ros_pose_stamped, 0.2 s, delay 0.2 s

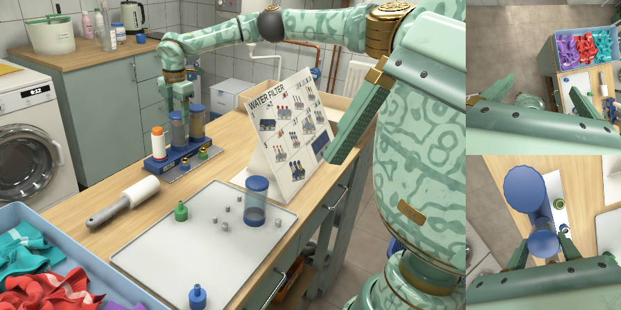R 410 -647 149, -2 0 -100, -43 90 1, 57. L 467 176 443, 41 -7 -91, 13 -98 13, 110. Base. Camera 670 315 598, -37 -78 -51, -91 41 3
right_pose: {position: {x: 0.4102, y: -0.6471, z: 0.1487}, orientation: {x: 0.218, y: -0.976, z: -0.004, w: 0.009}}
right_gripper: {position: 0.0570}
left_pose: {position: {x: 0.4667, y: 0.1760, z: 0.4426}, orientation: {x: 0.974, y: 0.076, z: 0.208, w: 0.052}}
left_gripper: {position: 0.1100}
base: {forward: 0.0000, left: 0.0000, turn_left: 0.000}

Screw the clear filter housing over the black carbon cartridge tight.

right_pose: {position: {x: 0.4101, y: -0.6479, z: 0.1481}, orientation: {x: -0.226, y: -0.974, z: 0.006, w: 0.004}}
right_gripper: {position: 0.0510}
left_pose: {position: {x: 0.4663, y: 0.1765, z: 0.4426}, orientation: {x: 0.974, y: 0.076, z: 0.209, w: 0.053}}
base: {forward: -0.0001, left: 0.0000, turn_left: 0.000}
